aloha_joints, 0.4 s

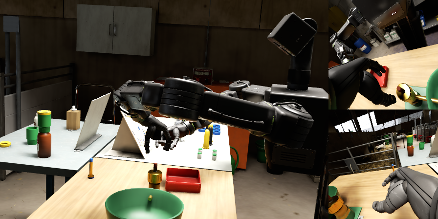R joints 91 58 -110 128 19 -28 136, 481 -54 960, 4 82 -58, 100 -5 0, 27, tips 12 12 104, 12 66 105, 5 36 62, -8 33 56, -18 33 50. L joints 107 38 -109 90 142 -81 -88, 457 116 1000, -4 0 -100, 66 75 -3, 55, tips 13 -6 105, 20 -74 105, 5 -73 105, -8 -34 56, -18 -33 50. Torso joints 682. Base. Camera 122 1198 1339, 28 -94 -18, -95 -29 6
[1.866, 0.666, -1.901, 1.563, 2.486, -1.407, -1.542, 0.69, 0.013, -0.006, 0.105, 0.020, -0.074, 0.105, 0.005, -0.073, 0.105, -0.008, -0.034, 0.056, -0.018, -0.033, 0.050, 1.587, 1.007, -1.912, 2.225, 0.340, -0.483, 2.374, 0.33, 0.012, 0.012, 0.104, 0.012, 0.066, 0.105, 0.005, 0.036, 0.062, -0.008, 0.033, 0.056, -0.018, 0.033, 0.050, 0.682, 0.000, 0.000, 0.000]

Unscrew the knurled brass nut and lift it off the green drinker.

[1.896, 0.647, -1.946, 1.557, 2.488, -1.402, -1.628, 0.69, 0.013, -0.005, 0.105, 0.020, -0.074, 0.105, 0.005, -0.073, 0.105, -0.009, -0.034, 0.056, -0.018, -0.033, 0.050, 1.586, 1.007, -1.910, 2.229, 0.338, -0.487, 2.376, 0.33, 0.012, 0.012, 0.104, 0.012, 0.066, 0.105, 0.006, 0.036, 0.062, -0.008, 0.033, 0.056, -0.018, 0.032, 0.050, 0.682, 0.000, 0.000, 0.000]
